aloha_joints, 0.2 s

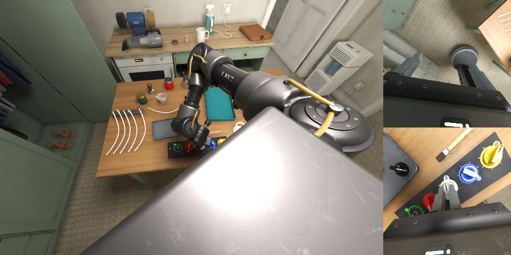R joints 80 18 -139 126 -73 -42 80, 340 -293 68, 19 -28 -94, -83 -56 0, 11. L joints -29 134 21 112 -60 29 140, 448 447 410, 0 0 -100, 0 -100 0, 110. Torso joints 884. Base. Head -38 57. Camera 105 -43 746, 42 -34 -84, -62 -78 0
[-0.505, 2.342, 0.373, 1.962, -1.048, 0.500, 2.441, 1.00, 1.397, 0.320, -2.425, 2.196, -1.275, -0.738, 1.390, 0.10, 0.884, 0.000, 0.000, 0.000, -0.670, 1.002]

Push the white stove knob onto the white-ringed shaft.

[-0.506, 2.342, 0.372, 1.961, -1.048, 0.500, 2.439, 1.00, 1.383, 0.321, -2.424, 2.176, -1.266, -0.745, 1.372, 0.00, 0.884, 0.000, 0.000, 0.000, -0.668, 1.001]
